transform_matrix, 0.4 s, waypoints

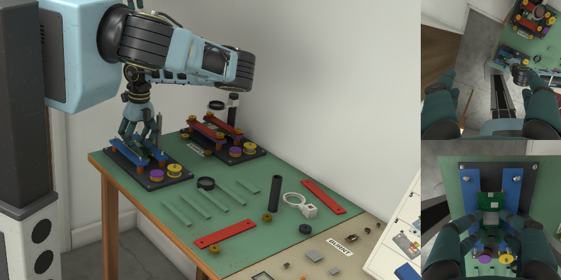R 340 -19 63, 0 0 -100, 93 -37 0, 24, tips 18 -20 131, 19 20 131, -19 20 131, -19 -20 131. L 397 108 438, 0 0 -100, 0 -100 0, 112, tips 19 66 131, 19 -66 131, -19 -66 131, -19 66 131. Base. Camera -737 -825 759, 79 42 -45, 50 -86 8
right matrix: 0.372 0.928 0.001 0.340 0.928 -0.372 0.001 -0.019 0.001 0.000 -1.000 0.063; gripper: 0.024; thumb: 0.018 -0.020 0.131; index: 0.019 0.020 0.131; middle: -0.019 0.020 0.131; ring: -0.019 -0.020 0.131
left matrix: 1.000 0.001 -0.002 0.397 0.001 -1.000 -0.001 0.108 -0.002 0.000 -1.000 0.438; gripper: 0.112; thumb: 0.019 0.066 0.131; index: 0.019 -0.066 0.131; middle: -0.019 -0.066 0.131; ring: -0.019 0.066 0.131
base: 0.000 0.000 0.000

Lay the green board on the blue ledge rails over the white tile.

right matrix: 0.372 0.928 0.002 0.341 0.928 -0.372 0.001 -0.019 0.002 0.001 -1.000 0.058; gripper: 0.009; thumb: 0.018 -0.007 0.127; index: 0.019 0.001 0.124; middle: -0.019 0.003 0.125; ring: -0.019 -0.004 0.125
left matrix: 1.000 0.001 -0.002 0.397 0.001 -1.000 0.000 0.108 -0.002 0.000 -1.000 0.438
